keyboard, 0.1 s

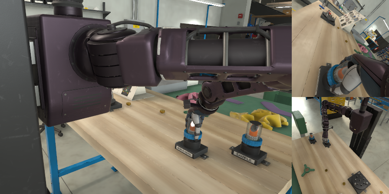R 169 310 638, -1 100 -1, -13 0 99, 53, tips 12 7 104, 19 72 105, 3 73 105, -11 66 102, -23 68 92. Base. Camera 380, 1 29 96, 100 -4 0

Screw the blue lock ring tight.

> e9 x15
